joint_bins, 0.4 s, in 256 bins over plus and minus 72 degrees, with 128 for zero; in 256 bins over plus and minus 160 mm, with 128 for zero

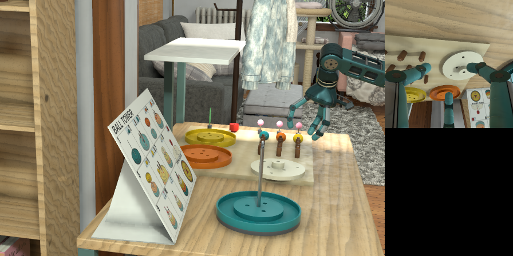R joints 14 -3 109 -29 -105 -63, 389 -115 128, 36 1 -93, 65 72 26, 80, tips 0 -48 152, 42 24 152, -42 24 152. Torso joints 812. Base. Camera 1029 1454 585, -17 -95 -27, -98 17 3

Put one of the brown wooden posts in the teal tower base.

128 128 128 128 128 128 138 128 128 128 128 128 128 128 128 128 128 128 128 105
